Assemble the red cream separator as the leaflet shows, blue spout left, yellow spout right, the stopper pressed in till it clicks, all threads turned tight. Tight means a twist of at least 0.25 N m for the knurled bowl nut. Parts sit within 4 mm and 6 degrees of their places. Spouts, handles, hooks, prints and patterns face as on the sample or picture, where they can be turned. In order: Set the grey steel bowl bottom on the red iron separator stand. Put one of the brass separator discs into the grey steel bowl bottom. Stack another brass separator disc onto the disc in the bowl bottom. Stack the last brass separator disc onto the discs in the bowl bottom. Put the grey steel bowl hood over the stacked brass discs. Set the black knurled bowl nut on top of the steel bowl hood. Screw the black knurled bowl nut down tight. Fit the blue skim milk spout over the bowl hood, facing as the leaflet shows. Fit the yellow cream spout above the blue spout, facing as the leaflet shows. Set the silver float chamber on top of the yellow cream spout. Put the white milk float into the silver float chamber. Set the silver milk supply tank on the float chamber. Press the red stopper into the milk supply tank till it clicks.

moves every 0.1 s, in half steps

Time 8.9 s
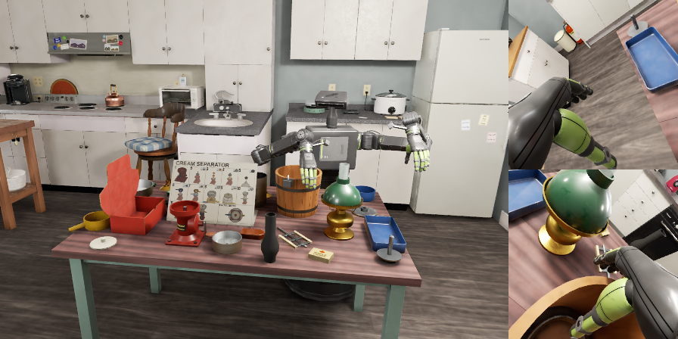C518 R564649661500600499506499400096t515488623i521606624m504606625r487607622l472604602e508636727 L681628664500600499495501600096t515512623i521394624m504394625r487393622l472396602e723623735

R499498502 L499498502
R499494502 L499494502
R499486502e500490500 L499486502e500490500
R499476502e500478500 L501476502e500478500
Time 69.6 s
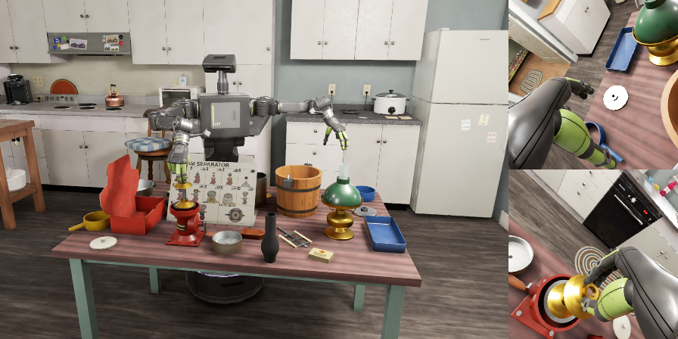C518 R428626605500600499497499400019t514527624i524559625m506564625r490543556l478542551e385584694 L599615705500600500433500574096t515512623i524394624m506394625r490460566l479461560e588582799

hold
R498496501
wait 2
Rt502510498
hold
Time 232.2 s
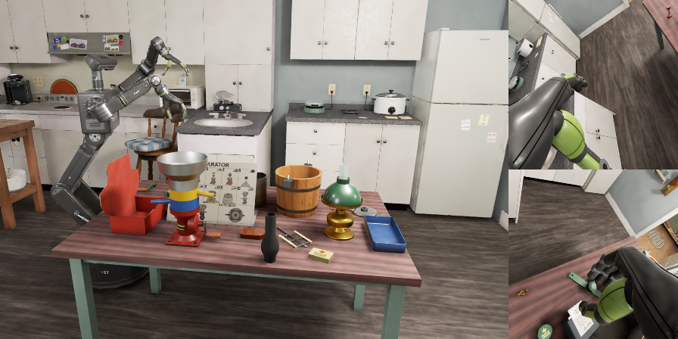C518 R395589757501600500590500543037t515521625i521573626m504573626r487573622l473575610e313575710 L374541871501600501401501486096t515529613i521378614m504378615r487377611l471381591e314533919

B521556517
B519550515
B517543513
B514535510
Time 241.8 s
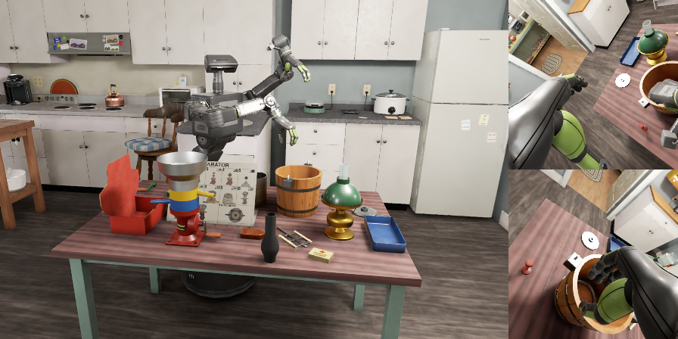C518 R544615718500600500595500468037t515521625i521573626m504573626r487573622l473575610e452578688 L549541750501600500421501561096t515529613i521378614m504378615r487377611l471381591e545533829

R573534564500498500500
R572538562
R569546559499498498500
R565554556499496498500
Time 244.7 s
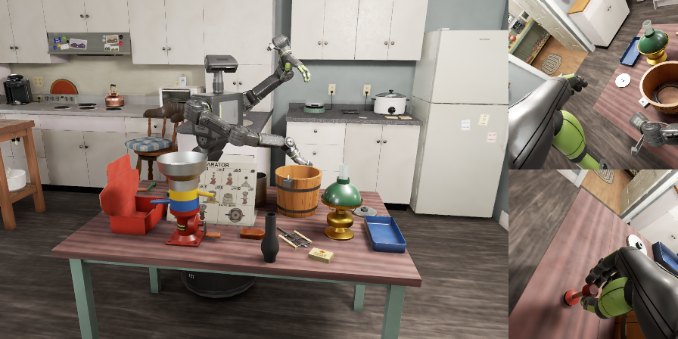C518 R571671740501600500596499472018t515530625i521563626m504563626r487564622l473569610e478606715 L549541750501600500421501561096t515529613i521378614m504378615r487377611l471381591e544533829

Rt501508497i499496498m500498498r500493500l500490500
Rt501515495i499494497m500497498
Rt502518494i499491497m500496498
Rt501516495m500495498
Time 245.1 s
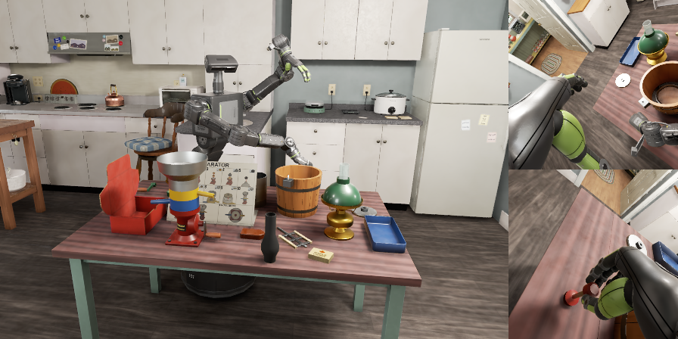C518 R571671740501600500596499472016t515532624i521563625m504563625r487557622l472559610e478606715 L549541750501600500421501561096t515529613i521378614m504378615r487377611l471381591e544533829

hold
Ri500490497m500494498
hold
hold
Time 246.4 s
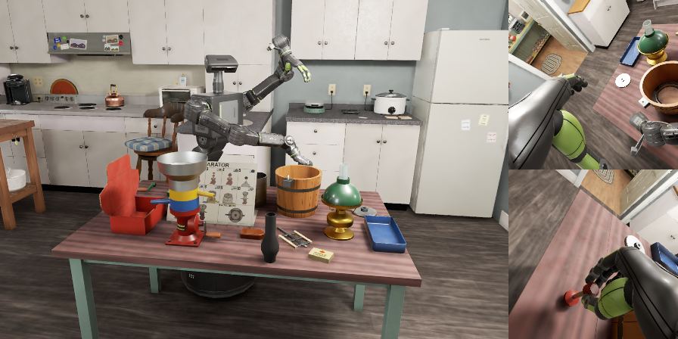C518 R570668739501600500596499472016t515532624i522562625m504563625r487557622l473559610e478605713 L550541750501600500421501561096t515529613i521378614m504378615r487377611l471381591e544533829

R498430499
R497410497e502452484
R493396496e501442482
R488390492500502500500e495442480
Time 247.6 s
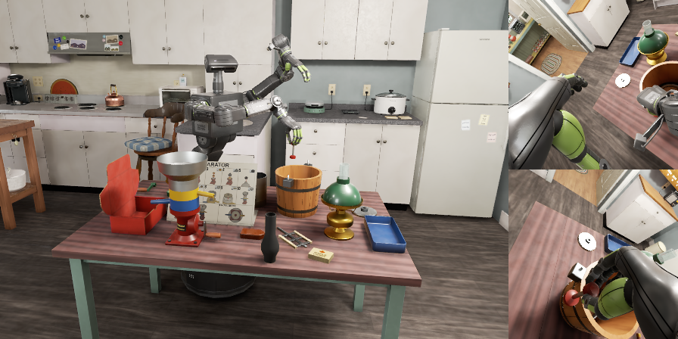C518 R548614721501600500589499455016t515532624i522562625m504563625r487557622l473559610e460578693 L549541750501600500421501562096t515529613i521378614m504378615r487377611l471381591e545533829

R419458434499514502500e426476460
R419460434499514502500e421482463
R421462434502514501500e423486470
R421464432502516501500
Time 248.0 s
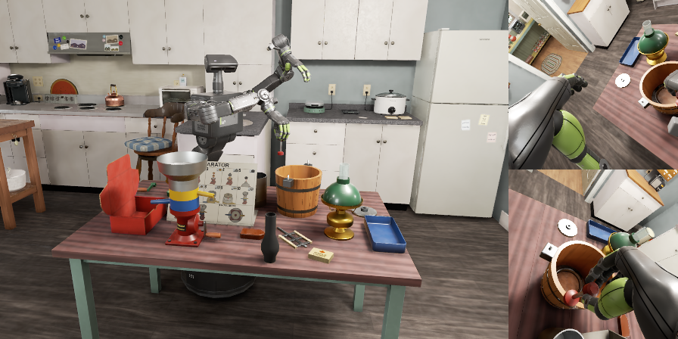C518 R533606708501600500584499446016t515532624i522562625m504563625r487557622l473559610e443573684 L549541750501600500421501561096t515529613i521378614m504378615r487377611l471381591e545533829

R421466432500514500500
R421466432499514502500
R423468433499514502500
R422468430499514502500
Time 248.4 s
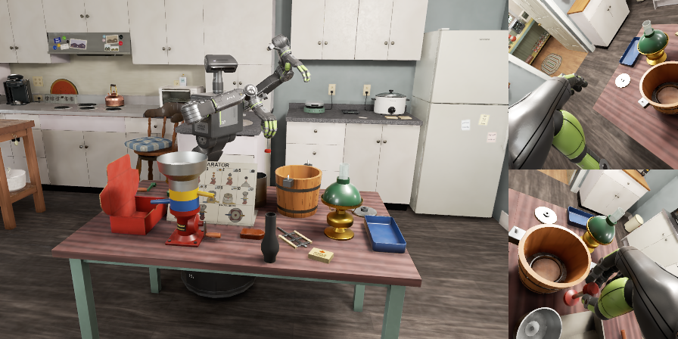C518 R514599691501600500577499436016t515532624i522562625m504563625r487557622l473559610e425573680 L549541750501600500421501561096t515529613i521378614m504378615r487377611l471381591e545533829

R423468428500516500500
R424470429500516500500e429496501
R424470429499514502500t500514496i499490497e434496504
R425472427499514502500e436498507
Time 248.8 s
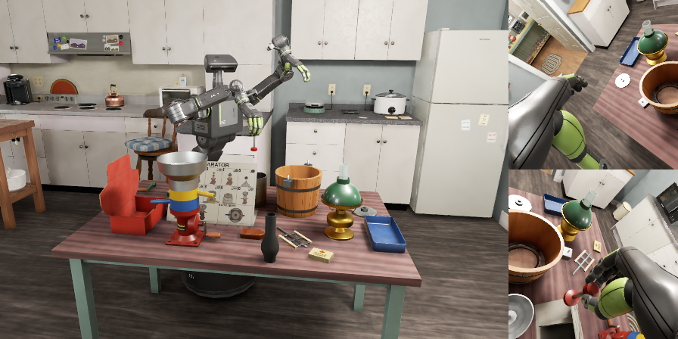C518 R497592674501600500569500428016t515532624i522562625m504563625r487557622l473559610e409572680 L549541750501600500421501561096t515529613i521378614m504378615r487377611l471381591e545533829

R424472429500514500500
R425472427500514500500
R425472427498516499500
R427474427498516501500
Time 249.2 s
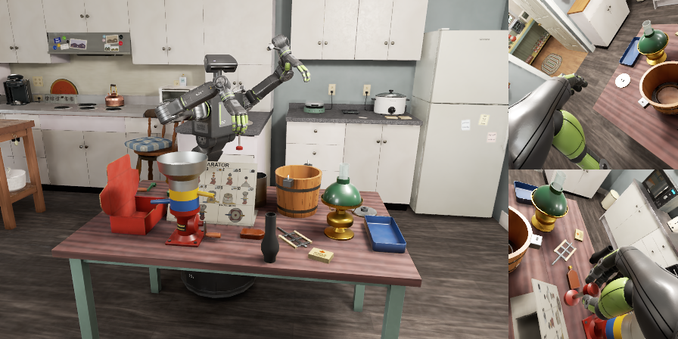C518 R480587658501600500561499421016t514531624i521562625m504563625r487557622l473559610e397573682 L549541750501600500421501561096t515529613i521378614m504378615r487377611l471381591e545533829

R425474427499514502500
R427474427500514500500
R426474425498514499500
R426476425498512501500
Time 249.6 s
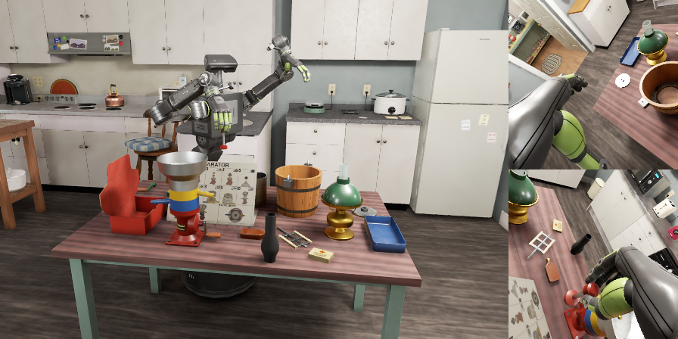C518 R464582640501600500552500415016t514531624i521562625m504563625r487557622l473559610e390574684 L549541750501600500421501561096t515529613i521378614m504378615r487377611l471381591e545533829

R425476427499510502500
R425476427500506500500t502515496
R426478425e495490505
R426478425
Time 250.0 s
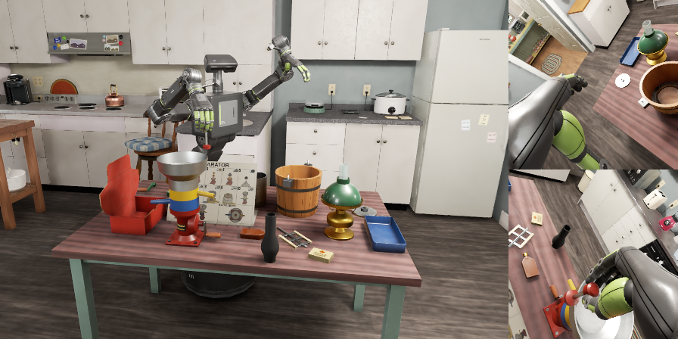C518 R448578623501600501548500412016t514532624i521562625m504563625r487557622l473559610e388573685 L549541750501600500421501561096t515529613i521378614m504378615r487377611l471381591e545533829

R424478424
R425482427
R430496430
R455534454
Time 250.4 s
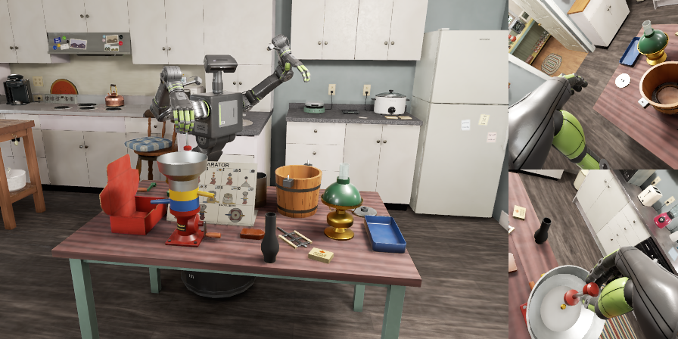C518 R431576607501600501548500412016t514532624i521562625m504563625r487557622l473559610e393569684 L549541750501600500421501561096t515529613i521378614m504378615r487377611l471381591e545533829

R480574482
R492584498
R497572503
R501552504
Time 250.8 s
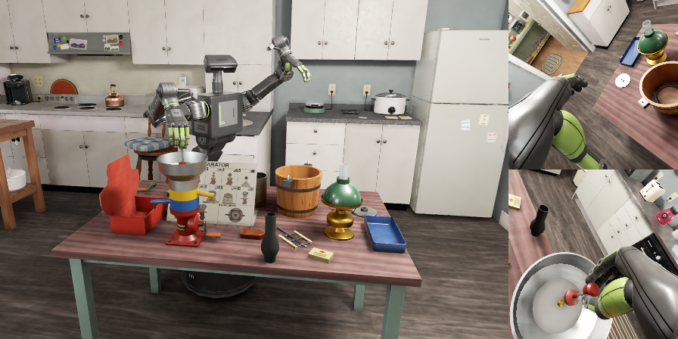C518 R429592603501600500548500412016t514532624i521562625m504563625r487557622l473559610e386576686 L549541750501600500421501561096t515529613i521378614m504378615r487377611l471381591e545533829

R503536505
R503516505
R501502504
hold
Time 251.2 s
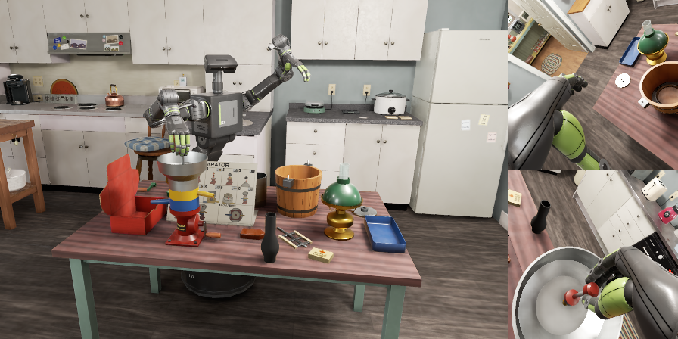C518 R429597604501600500548500412016t514532624i521562625m504563625r487557622l473559610e384578686 L549541750501600500421501561096t515529613i521378614m504378615r487377611l471381591e545534829

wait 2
R499496502
R498498506498500499500
R498500514
R495502517498500499500
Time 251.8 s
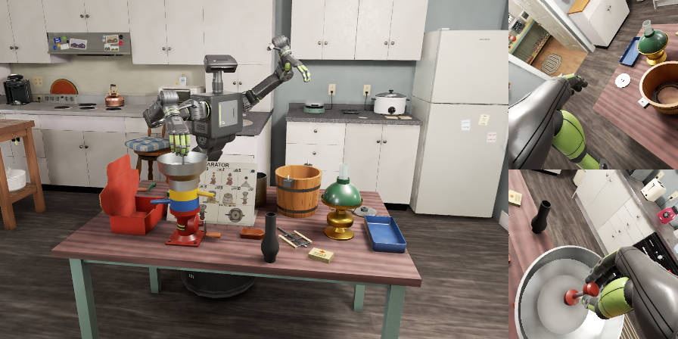C518 R429598605501600499548499412016t514532624i521562625m504563625r487557622l473559610e383578687 L549541750501600500421501561096t515529613i521378614m504378615r487377611l471381591e545534829

R494504513498500499500
R497506510
R498508506
R499510504
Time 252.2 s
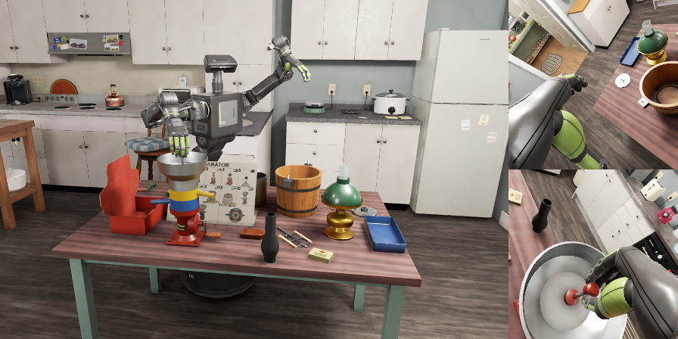C518 R428600606501600499548498412016t514532624i521562625m504563625r487557622l473559610e380579688 L549541750501600500421501561096t515529613i521378614m504378615r487377611l471381591e545533829

R499508502
R501504504
R499502504
hold
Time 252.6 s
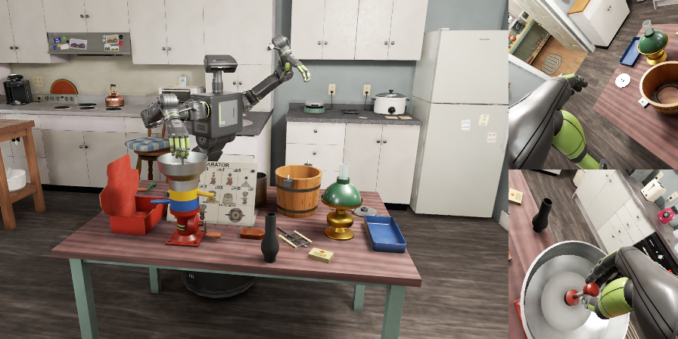C518 R428601606501600498548498412016t514532624i521562625m504563625r487557622l473559610e379579689 L549541750501600500421501561096t515529613i521378614m504378615r487377611l471381591e545534829

hold
Rt503515495
R499504502t504520493i499488496m501492497
R499508504t504521493i499487496
R499510504
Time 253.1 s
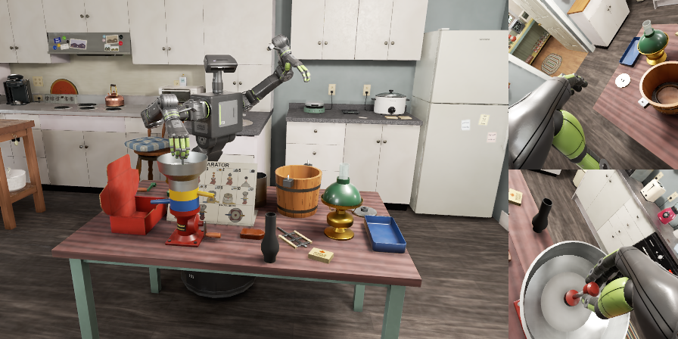C518 R428601606502600498548498412015t515532624i521562625m504563625r487557622l473559610e379579689 L549541750501600500421501561096t515529613i521378614m504378615r487377611l471381591e545533829

R497514503t502521493
hold
R496512501
hold
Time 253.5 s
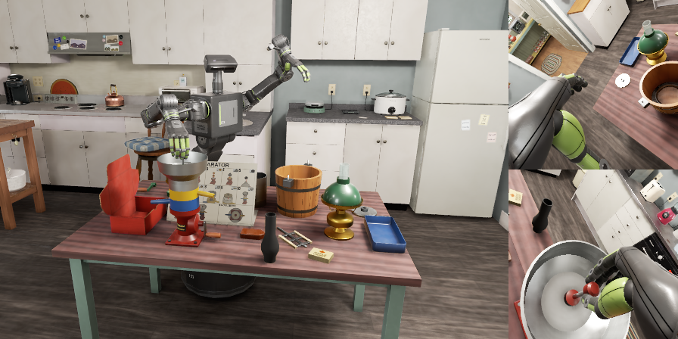C518 R428602606502600498548497412015t515532624i521562625m504563625r487557622l473559610e379579689 L549541750501600500421501562096t515529613i521378614m504378615r487377611l471381591e545533828

hold
R498508501
R498502501t502516495i499490497m500494498
R498498501t501505498i500496499m500498499
R498496501t500499500i500501500m500501500r500501500l500501500
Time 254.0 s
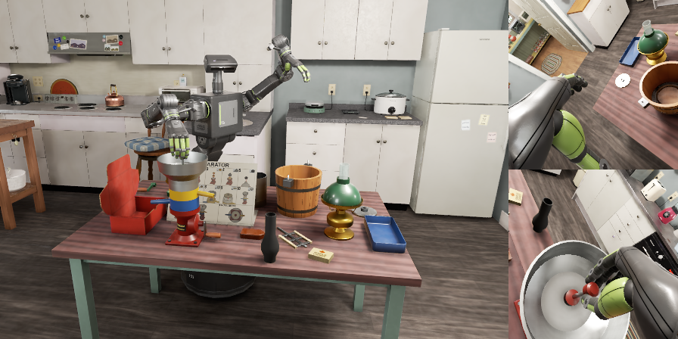C518 R428601606501600499548498412017t515531624i522562626m504563625r487557622l473559610e379579689 L549541749501600500421501561096t515529613i521378614m504378615r487377611l471381591e545533828

Rt500497500i500503500m500503500r500504500l500504500
Rt500496500i500505500m500505500r500506500l500506500
R499494504t500488500i500513500m500512500r500513500l500516500
Rt500490500i499510500m500509500
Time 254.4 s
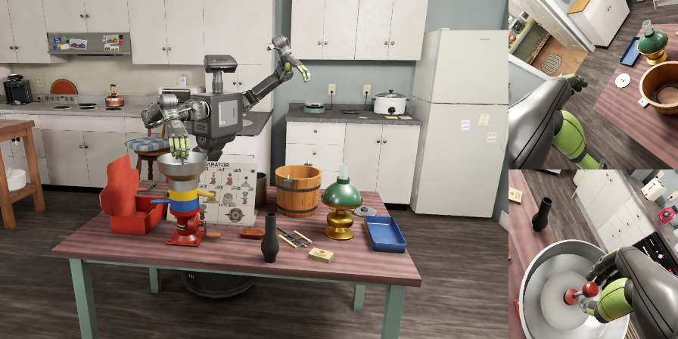C518 R428601606501600499548498412034t515523624i522572626m504572625r487567622l472570610e379579689 L549541750501600500421501561096t515529613i521378614m504378615r487377611l471381591e545533829

R501494504t500494500r500511500
R501494504i500501500l500504499
R499486504
R499474504
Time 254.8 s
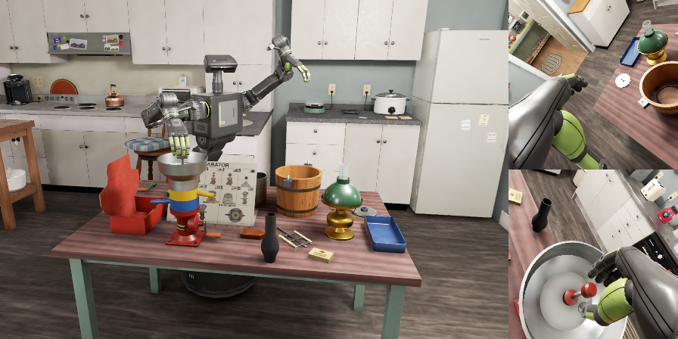C518 R428599606501600499548498412040t515519624i521575626m504575625r487575622l472577609e380579688 L549541750501600500421501561096t515529613i521378614m504378615r487377611l471381591e545533829

R502458509
R501446517
R504438538
R506436560
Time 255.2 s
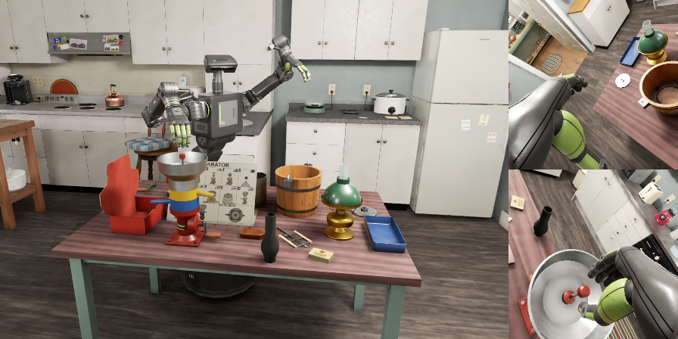C518 R429588611501600498548498412040t515519624i521575626m504575625r487575622l472577609e381577688 L549541750501600500421501561096t515529613i521378614m504378615r487377611l471381591e545534829

R507442577
R507452587502500501500
R504464590
R504476590
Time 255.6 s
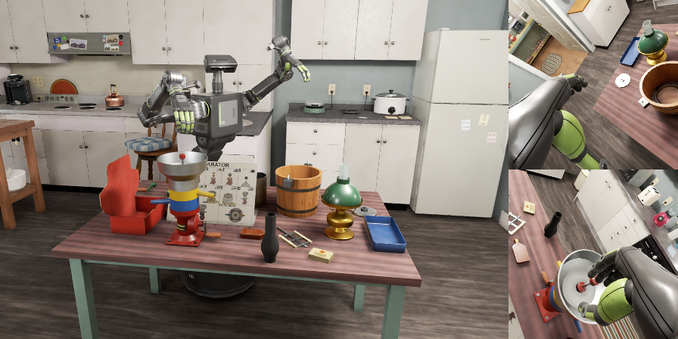C518 R430579629501600498548498412040t515519624i521575626m504575625r487575622l472577609e375578691 L549541750501600500421501561096t515529613i521378614m504378615r487377611l471381591e545533829

R502484580
R502488567
R501492548
R501494532
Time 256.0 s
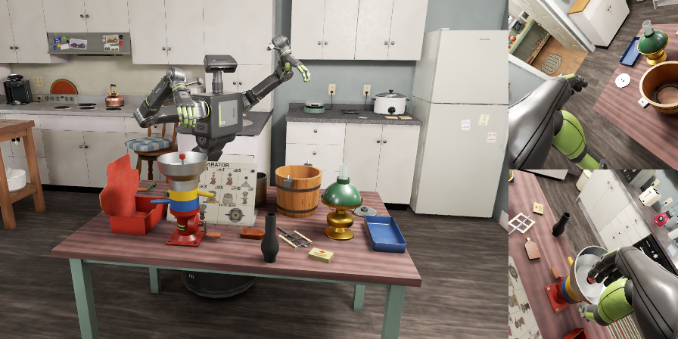C518 R430577642501600499548498412040t515519624i521575626m504575625r487575622l472577609e370579695 L549541750501600500421501562096t515529613i521378614m504378615r487377611l471381591e545533829

R500496516
hold
hold
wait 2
R503498505
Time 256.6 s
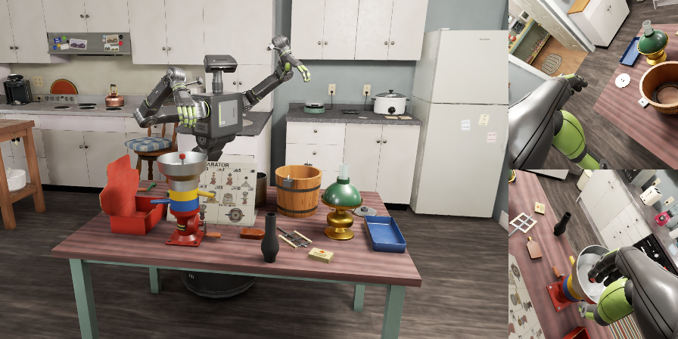C518 R430577643501600499548499412040t515519624i521575626m504575625r487575622l472577609e369579695 L549541750501600500421501561096t515529613i521378614m504378615r487377611l471381591e545534829

R502498507
hold
R501496504
hold
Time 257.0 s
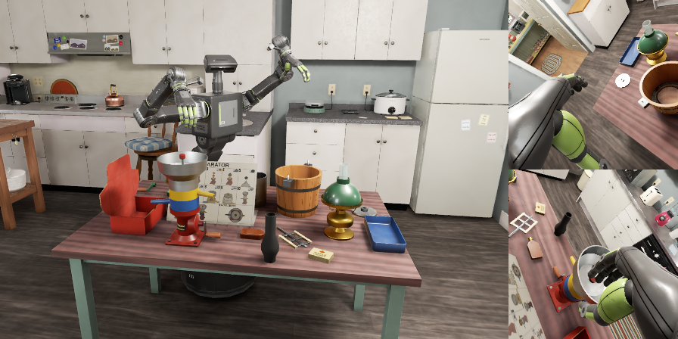C518 R430577643501600499548499412040t515519624i521575626m504575625r487575622l472577609e369579695 L549541750501600500421501561096t515529613i521378614m504378615r487377611l471381591e545534829

hold
hold
hold
hold
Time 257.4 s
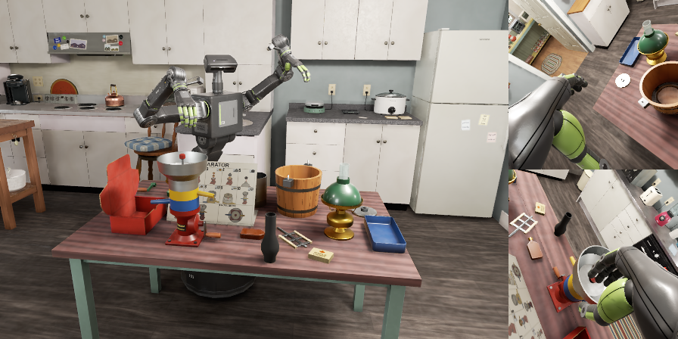C518 R430577643501600499548499412040t515519624i521575626m504575625r487575622l472577609e370579695 L549541750501600500421501561096t515529613i521378614m504378615r487377611l471381591e545534829

hold
hold
hold
hold
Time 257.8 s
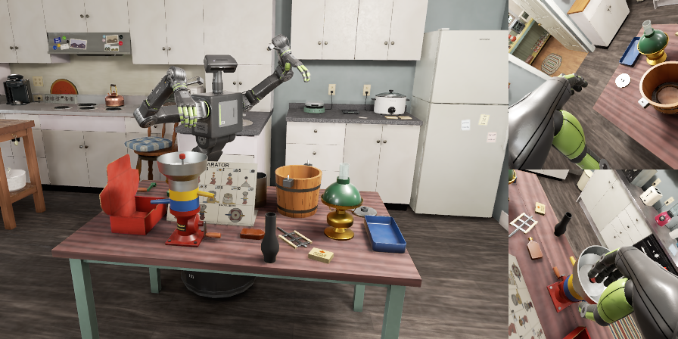C518 R430577643501600499548499412040t515519624i521575626m504575625r487575622l472577609e370579695 L549541750501600500421501561096t515529613i521378614m504378615r487377611l471381591e545534829

done
